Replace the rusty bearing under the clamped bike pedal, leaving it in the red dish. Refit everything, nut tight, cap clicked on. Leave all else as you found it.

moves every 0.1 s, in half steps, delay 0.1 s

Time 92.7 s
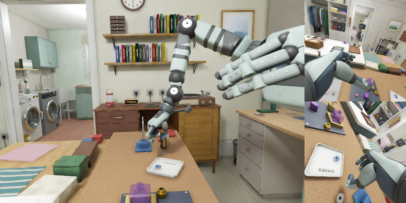C508 R506566415502600497416500445021t513516591i514563592m505536563r492534555e538454452 L534502311459548577589504545081t513510603i518411604m503411605r489410602e637494256

R495548444503488503500
R497540472500492502500
R500528492500494502500
hold
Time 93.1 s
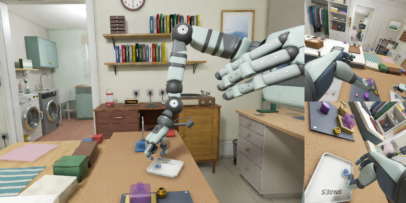C508 R504575404501600499421500438021t513516591i514563592m505536563r492534555e533463445 L534502311459548577589504545081t513510603i518411604m503411605r489410602e637494256

R502502501
hold
hold
hold
hold
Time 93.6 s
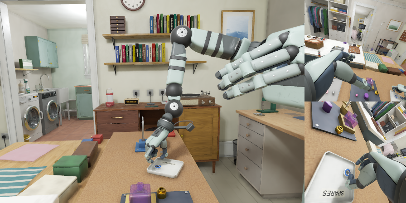C508 R505576404500600499422500438021t513516591i514563592m505536563r492534555e533463445 L534502311459548577589504545081t513510603i518411604m503411605r489410602e637494256

hold
hold
R501498504
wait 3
R501510506
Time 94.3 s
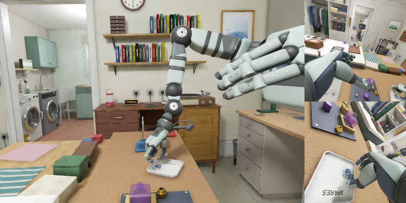C508 R504576404500600499422500438021t513516591i514563592m505536563r492534555e533463445 L534502311459548577589504545081t513510603i518411604m503411605r489410602e637494256

R504520507
R504526507
R503530505
R502526501
